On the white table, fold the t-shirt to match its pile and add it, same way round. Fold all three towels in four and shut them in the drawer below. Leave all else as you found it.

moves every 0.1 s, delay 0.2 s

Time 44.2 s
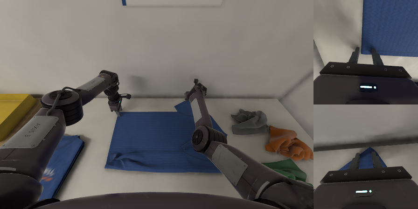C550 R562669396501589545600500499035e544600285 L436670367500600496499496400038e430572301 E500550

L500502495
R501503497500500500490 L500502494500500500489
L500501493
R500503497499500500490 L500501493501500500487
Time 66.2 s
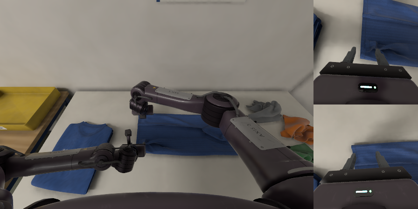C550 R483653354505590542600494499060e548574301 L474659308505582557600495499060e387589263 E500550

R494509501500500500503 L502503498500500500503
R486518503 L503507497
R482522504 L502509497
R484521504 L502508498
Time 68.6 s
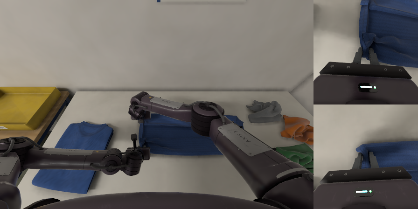C550 R479669357505590543600494499015e541581298 L480669307505582558600494499016e393591272 E500550

R507502499500500500494 L505502499499500500493
R507502499 L504502498
R506502499 L504502499
hold
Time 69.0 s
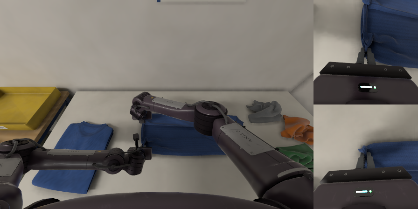C550 R481669357505590543600495500007e544581298 L481668307505582557600494500008e395593271 E500550

hold
L500502498
hold
hold
R506493499e502494503 L504494499
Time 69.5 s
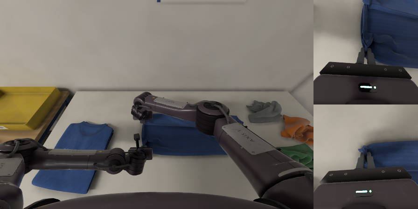C550 R481669357504590543600495500008e544581298 L482668307505582557600494500008e395593271 E500550

R510484499 L507485498
R510478499 L509480498
R509478498 L509479498
R508478499 L508479498
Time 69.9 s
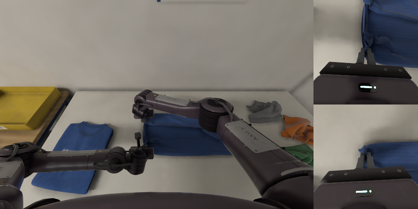C550 R484663356505590543600495500007e548578299 L484663307505582557600494500008e395596267 E500550

R508480499 L507481499
R506487500 L505488500
hold
hold
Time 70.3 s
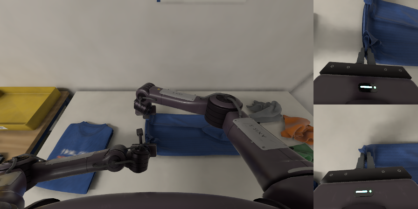C550 R487656356505590543600495500007e552575301 L487656307505582557600494500008e396603261 E500550

hold
hold
hold
hold
R508487499 L509488498
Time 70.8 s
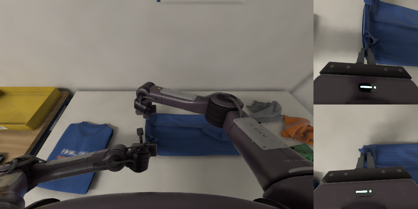C550 R487656356505590543600495500007e552575301 L487656307505582557600494500008e396603261 E500550

R516476499 L516476499
R519471499e517486504 L518473498
R519472499 L518473498e525522490
R518473499 L517472499e527520493
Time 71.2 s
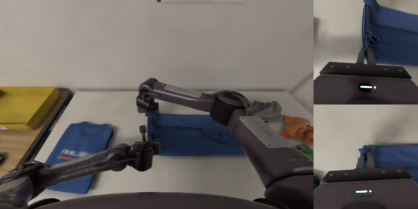C550 R492647356505590543600495500007e558572302 L492648307505582557600494499008e402610256 E500550

R518473499e514483503 L517473500e529517497
R517472500e513473504 L517473499e529514501
R517472499e513468503 L517473499e530512503
R518472499e513467501 L518472499e531510505
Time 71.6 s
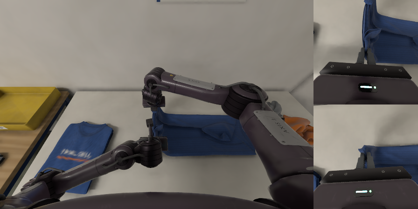C550 R499635356504590543600495500007e565563303 L499636307505582557600494500008e414617254 E500550

R517474499e512469499 L517474499e529507506
R511485499e506482499 L510484499e518503504
R504495499 Le506501502
hold
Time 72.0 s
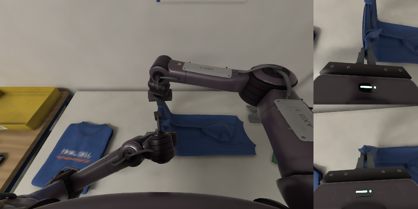C550 R506626356505590543600495500007e570551303 L505626307505582557600494499008e425620256 E500550

hold
hold
R500499498
hold
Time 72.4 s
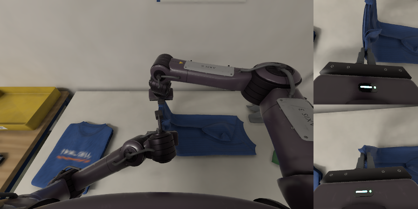C550 R506625356505590543600495500007e571551303 L505626307505582557600495500008e425620256 E500550

L501499498
hold
hold
hold
